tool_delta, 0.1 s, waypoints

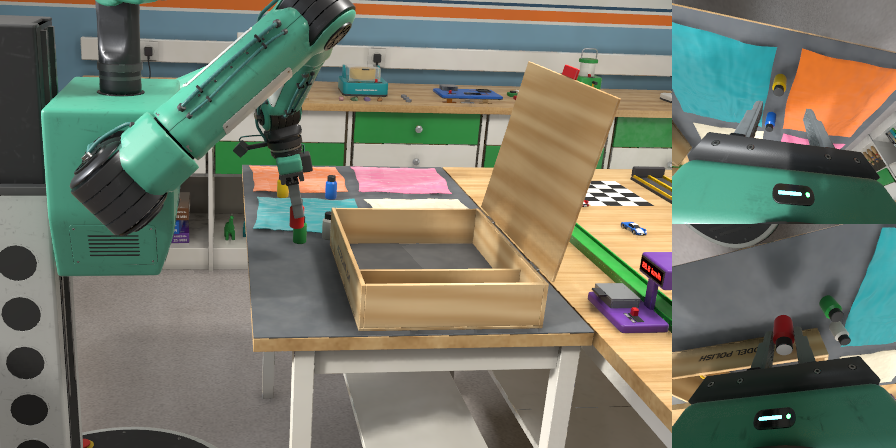R -55 521 1590, 21 98 3, -12 -1 99, 29. L -130 484 2023, 21 98 2, -12 1 99, 61. Base. Camera 628, 2 33 94, 100 -5 0

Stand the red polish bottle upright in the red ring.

R493496476500500500498 L500500500500501500500 B500500500
